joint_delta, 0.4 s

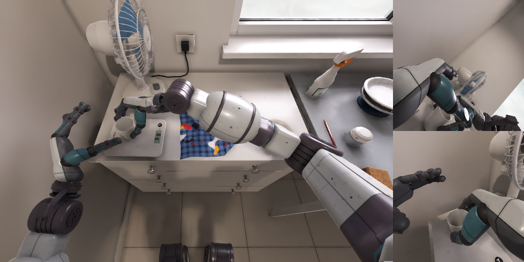R joints 74 21 -65 109 62 -49 33, 538 258 71, -39 51 -77, 67 73 14, 53, tips 21 21 153, 30 95 154, 6 93 154. L joints -12 20 15 138 20 7 82, 475 285 184, 74 -67 7, -62 -71 -32, 119, tips 21 13 152, 30 -130 154, 6 -130 154. Torso joints 390. Camera 219 0 575, 52 0 -86, 0 -100 0

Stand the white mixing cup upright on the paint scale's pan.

R495500497494499506493485t501510499i500495499m500497499
